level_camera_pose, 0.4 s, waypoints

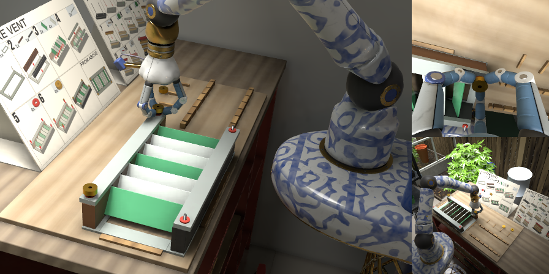R -57 624 1142, 0 100 -1, 53 1 85, 20, tips 0 -18 132, 14 8 131, -16 9 132. Camera 707, 5 51 86, 100 -9 0
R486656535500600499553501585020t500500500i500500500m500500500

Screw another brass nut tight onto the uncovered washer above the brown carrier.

R486656535500600499599501511006t500507496i488495492m513490491
